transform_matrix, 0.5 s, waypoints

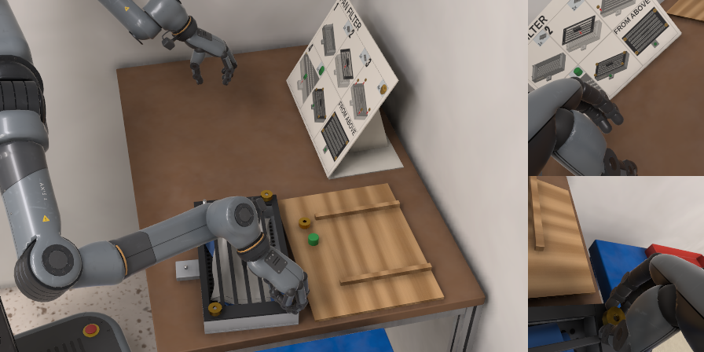R 456 -514 63, 1 1 -100, 56 -83 0, 16, tips 18 29 123, 25 63 124, 6 60 125, -14 43 56. L 572 130 155, -1 2 -100, -95 33 2, 46, tips 17 -16 124, 26 -78 125, 6 -78 125, -15 -78 121. Base. Camera -21 -1447 1307, 32 68 -66, 90 -43 -1
right matrix: 0.826 0.564 0.010 0.456 0.564 -0.826 0.007 -0.514 0.012 0.000 -1.000 0.063; gripper: 0.016; thumb: 0.018 0.029 0.123; index: 0.025 0.063 0.124; middle: 0.006 0.060 0.125; ring: -0.014 0.043 0.056
left matrix: -0.325 -0.946 -0.010 0.572 -0.945 0.325 0.020 0.130 -0.016 0.016 -1.000 0.155; gripper: 0.046; thumb: 0.017 -0.016 0.124; index: 0.026 -0.078 0.125; middle: 0.006 -0.078 0.125; ring: -0.015 -0.078 0.121
base: 0.000 0.000 0.000

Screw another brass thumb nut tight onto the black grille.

right matrix: 0.902 -0.432 0.006 0.457 -0.432 -0.902 -0.001 -0.510 0.006 -0.002 -1.000 0.064; gripper: 0.001; thumb: 0.022 0.058 0.111; index: 0.023 0.045 0.117; middle: 0.006 0.040 0.115; ring: -0.013 0.043 0.056
left matrix: -0.325 -0.946 -0.010 0.572 -0.946 0.325 0.018 0.131 -0.014 0.016 -1.000 0.155; thumb: 0.017 -0.015 0.124; middle: 0.006 -0.079 0.124; ring: -0.015 -0.079 0.121
